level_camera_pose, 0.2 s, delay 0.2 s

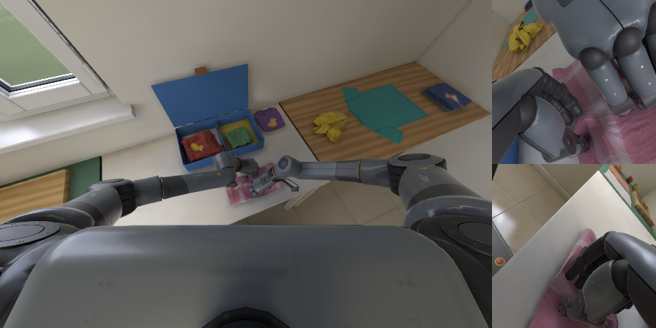R 63 762 244, -8 99 9, -92 -4 -39, 24, tips 17 25 123, 25 67 124, 6 65 125, -14 65 121. L 22 762 330, 3 100 3, -92 4 -39, 25, tips 16 -24 124, 25 -66 124, 6 -64 125, -14 -64 121. Base. Head 0 63. Camera 780, 0 89 46, 100 0 0
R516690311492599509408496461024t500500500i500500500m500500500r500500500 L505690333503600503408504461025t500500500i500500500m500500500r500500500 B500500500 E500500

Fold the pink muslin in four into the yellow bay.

R517691311492599508408496461012t500506500i500494500m500492500r500492500 L506691333503600503408504461010t501491500i500506501m500508500r500508500
